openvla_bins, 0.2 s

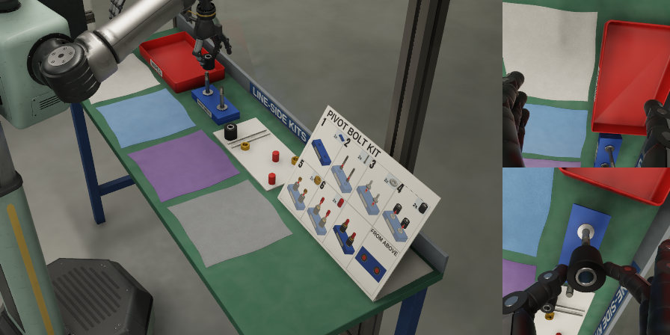R -138 -352 2064, 0 76 65, 61 -51 61, 35, tips 0 -27 145, 23 84 143, 0 25 146, -23 78 145. L -399 -529 2196, 0 77 64, 85 -33 40, 126, tips 0 76 145, 23 -74 147, 0 -74 147, -23 -74 147. Base. Camera 1224, 0 -77 -64

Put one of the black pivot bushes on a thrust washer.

124 131 134 128 127 129 42 128 128 128 128 128 128 128 128 128 128 128 128 128 128 128 128 128 128 255 128 128 128 128 128 128 128 128 128 128 128 128 128 128 128
